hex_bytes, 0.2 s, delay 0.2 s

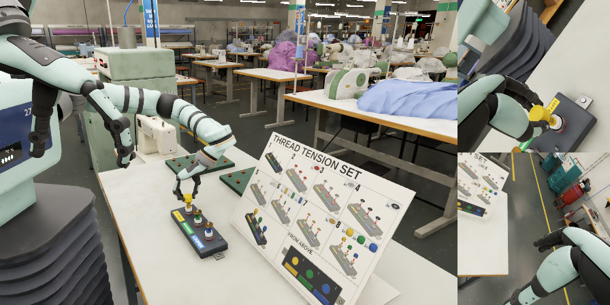R -153 112 292, 0 100 0, 99 0 -15, 81, tips 13 -10 103, 18 89 104, 3 90 105. L -126 456 803, -2 100 -1, 95 3 31, 18, tips 12 -24 104, 20 -54 105, 5 -56 104. Base. Camera 1336, 0 37 93, 100 1 0

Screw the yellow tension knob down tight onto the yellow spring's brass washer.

8077FD7FD8008008000008008008008008008008008008007FC7FC80081C802813F797FB81080E800800800800800800800800800
